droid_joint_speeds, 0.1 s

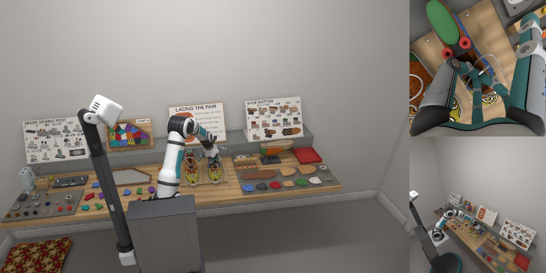R joints 26 30 104 -11 24 157, 615 -291 112, 31 -24 -92, -95 -15 -28, 1, tips 0 -10 133, 102 -33 138, 7 9 133, -4 3 135, -101 -33 138. Torso joints 693. Base. Camera -838 -131 1203, 85 -6 -53, -10 -99 -5

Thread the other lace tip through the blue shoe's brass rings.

[-0.05, 0.03, 0.00, -0.50, -0.03, 0.65, 1.00, 0.000, 0.000, 0.000, 0.000, 0.000, 0.000, 0.000, 0.000, 0.000, 0.000, 0.000, 0.000, 0.000, 0.000, 0.000, 0.000, 0.000, 0.000, 0.00]
